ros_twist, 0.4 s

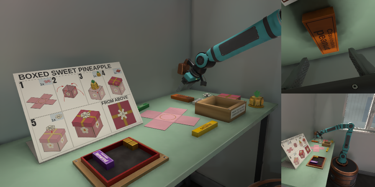R 689 -2 71, 63 2 -77, -3 100 0, 84. Camera -58 865 335, 78 -57 -24, -60 -80 -5

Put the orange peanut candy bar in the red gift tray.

twist: {linear: {x: 0.020, y: 0.005, z: -0.076}, angular: {x: 0.00, y: 0.00, z: 0.00}}
gripper: {position: 0.068}
